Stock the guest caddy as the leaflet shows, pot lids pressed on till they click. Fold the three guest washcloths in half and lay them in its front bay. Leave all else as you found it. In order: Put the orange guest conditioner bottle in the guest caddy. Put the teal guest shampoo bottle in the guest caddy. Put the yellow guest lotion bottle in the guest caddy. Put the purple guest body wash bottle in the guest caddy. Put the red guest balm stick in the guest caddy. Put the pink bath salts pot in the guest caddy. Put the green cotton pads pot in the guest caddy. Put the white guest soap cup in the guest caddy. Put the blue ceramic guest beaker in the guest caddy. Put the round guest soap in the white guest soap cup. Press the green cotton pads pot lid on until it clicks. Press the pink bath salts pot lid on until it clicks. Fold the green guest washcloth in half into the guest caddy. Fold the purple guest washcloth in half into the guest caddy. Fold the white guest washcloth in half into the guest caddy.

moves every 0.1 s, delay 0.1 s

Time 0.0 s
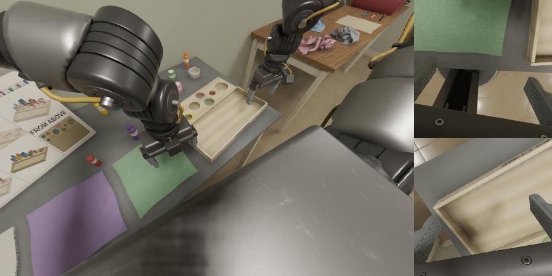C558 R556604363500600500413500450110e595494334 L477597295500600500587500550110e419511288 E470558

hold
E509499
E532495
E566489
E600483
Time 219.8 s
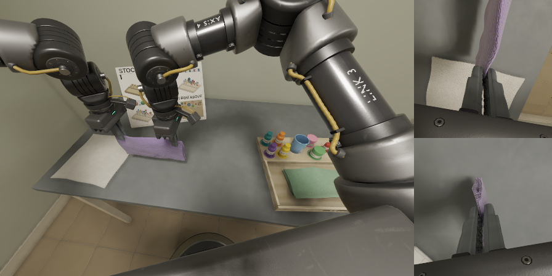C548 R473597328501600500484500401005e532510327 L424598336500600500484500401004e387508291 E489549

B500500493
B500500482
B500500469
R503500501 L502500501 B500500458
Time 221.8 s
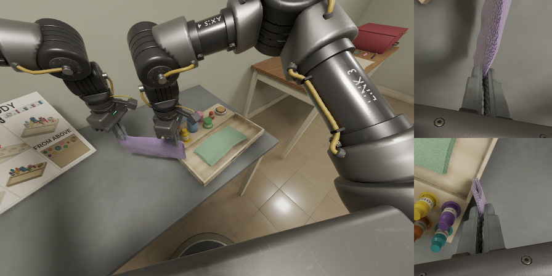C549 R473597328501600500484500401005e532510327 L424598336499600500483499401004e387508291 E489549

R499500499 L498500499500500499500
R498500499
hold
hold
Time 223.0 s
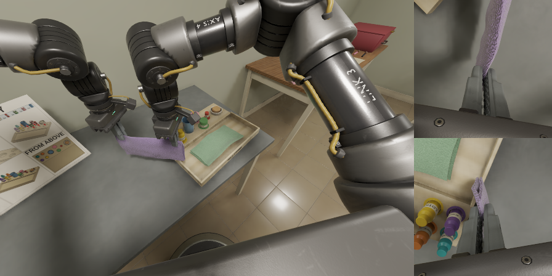C548 R473598328501600500484500401005e532510327 L424598336500600500484499401004e387509291 E489549

hold
hold
hold
hold
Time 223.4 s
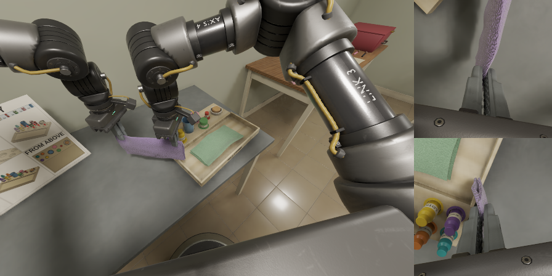C548 R473598328501600500484500401005e532510327 L424598336500600500484500401004e387509291 E489549

hold
R503500501500499500500 L503500499500499500500
R506500503500498500500 L506500499500498500500
R510499506500496500500 L510499499500496500500
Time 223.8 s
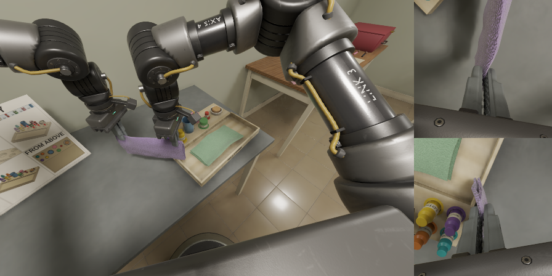C548 R474598328501600500485500401005e534510327 L425598336500600500485500401004e387509291 E489549

R513499508500495500500 L514499499500495500500
R517499510500493500500 L519499498500493500500
R520500512500491500500 L521499497500492500500
R522499513500491500500 L522499497500491500500
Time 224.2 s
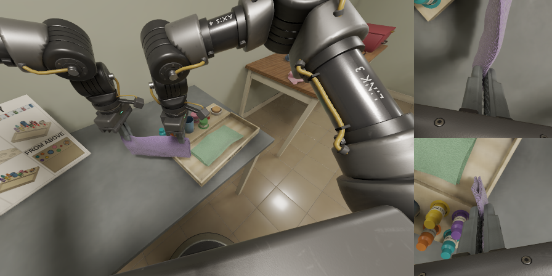C548 R481597332500600500495500400005e540509329 L432598335500600500495500400004e391509294 E489549

R522499513500491500500 L522499497500490500500
R521499513500490500500 L522499497500490500500
R521500513500490500500 L522499496500490500500
R521500512500490500500 L522499497500491499500
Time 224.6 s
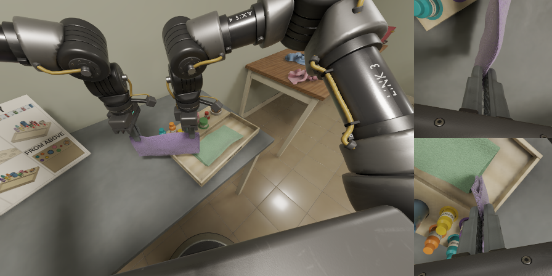C548 R489597338500600500508500400005e548508331 L441597334500600500509500400004e396509297 E489549

R521499512500490500500e518495500 L522499497500491499500
R520499513500491500500 L522499498500491500500
R520499514500491500500 L522499498500490500500e518497507
R520499515500490500500 L522499499500490500500
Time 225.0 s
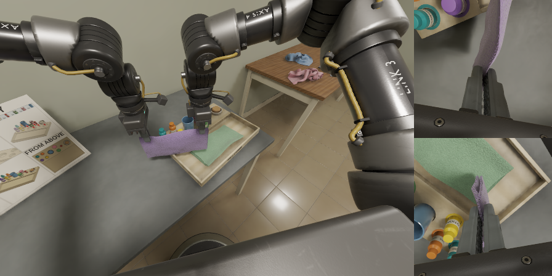C548 R498597343500600500521500402005e556507331 L450597333500600500521500402004e402509300 E489549

R519499515501490500500 L522499500500491500500
R518500516501491500500 L522500501500491500500
R517500517500491500500 L522500502500491500500
R516500518500491500500 L521500503500490500500
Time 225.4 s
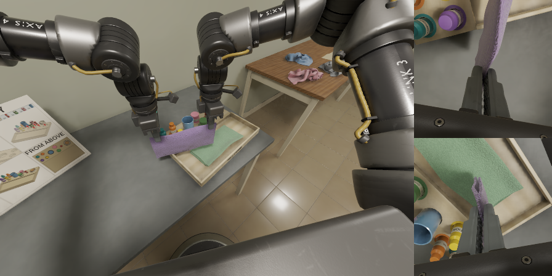C548 R505597350500600500534500406005e562507331 L459597333500600500534500406004e409509303 E489549

R516500518500491500500 L521500504500491500500
R515500519500491500500 L521500506500491500500
R514500519500490499500 L522500506500491500500
R513500521501490500500 L522500507500490500500
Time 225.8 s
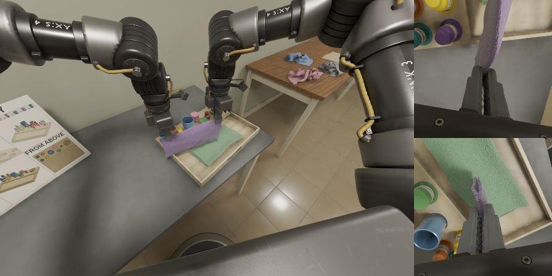C548 R511597357500600500544500410005e565508331 L467597335500600500544500410004e415510305 E489549

R513500522501491500500 L521501508501490499500e523497503
R513500522500491500500 L521501509501490499500e525493500
R513501521500491500500 L521500509500491500500e525496501
R513501521501491500500 L522500509500491500500
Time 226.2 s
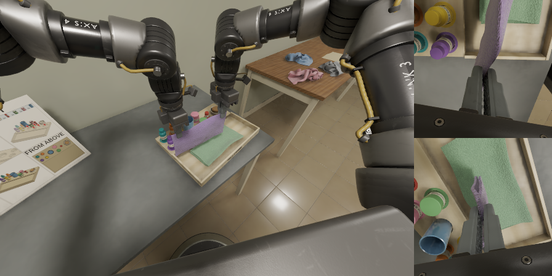C548 R517597367500600500557500418005e566508332 L477597339500600500557500418004e427509306 E489549

R513501522501491500500 L521501509500491500500
R511501522500491499500 L520501509500491500500
R509501522500491499500e494508504 L517501510500491500500
R505502521500492500500 L512502512501492500500
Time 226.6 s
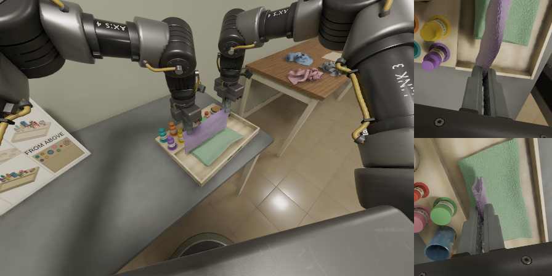C548 R522598376500600500567500426005e565510333 L485598343500600499567500426004e436511308 E489549

R502503521501494500500 L506504514501494500500
R496504521 L499505516
R492505520 L493506517
R490506518e478516506 L490505516
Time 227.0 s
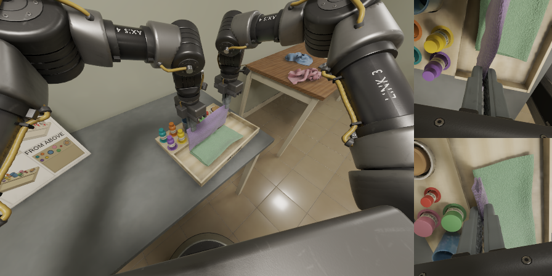C548 R521599384500600500571500429005e558514335 L486599349500600500571500429004e440514309 E489549

R490505515e480516505 L490505514
R493504511 L493504510500499500500
R495502507 L496503507
R498501503500499500500 L498501503
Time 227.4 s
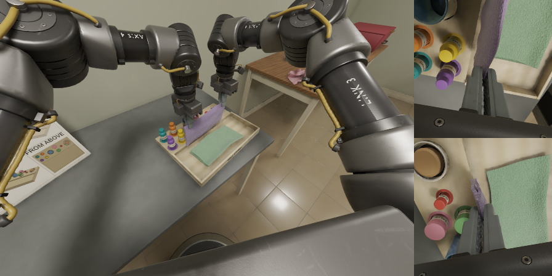C549 R518601389500600500571500429005e551519336 L483601354500600500571500430004e440516310 E489549

hold
R500500500
hold
hold
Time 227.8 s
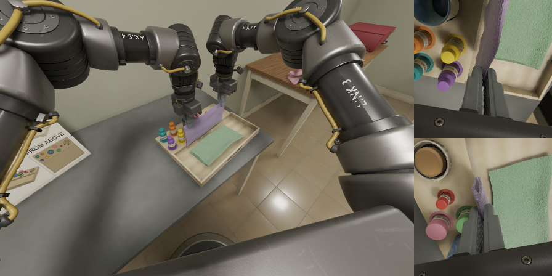C548 R517601390500600500571500430005e550520336 L482601354500600500571500430004e440516310 E489549

hold
hold
hold
hold
R501501499 L500501499
